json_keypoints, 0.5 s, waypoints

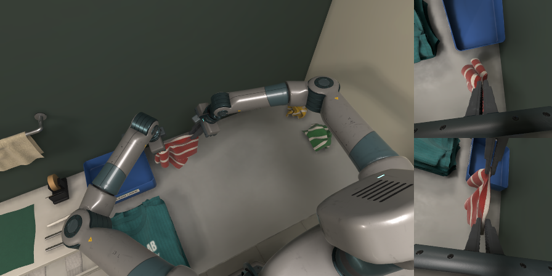R 725 50 263, 34 36 -87, 93 -4 35, 11. L 724 194 279, 35 -15 -93, 93 -4 35, 4. Base. Camera 73 249 1119, 56 -23 -79, -42 -91 -4
{"right": {"points": [684.1, 6.7, 366.9, 710.8, 50.4, 257.3, 739.7, 49.3, 268.2]}, "left": {"points": [682.3, 212.3, 390.1, 734.7, 193.8, 283.1, 712.7, 194.6, 274.7]}, "base": [0.0, 0.0, 0.000]}

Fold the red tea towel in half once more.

{"right": {"points": [666.1, -28.8, 341.3, 678.7, 48.4, 249.4, 704.0, 46.0, 254.5]}, "left": {"points": [665.6, 158.4, 427.5, 704.2, 176.7, 314.6, 678.6, 179.0, 309.3]}, "base": [-0.1, 0.5, 0.000]}
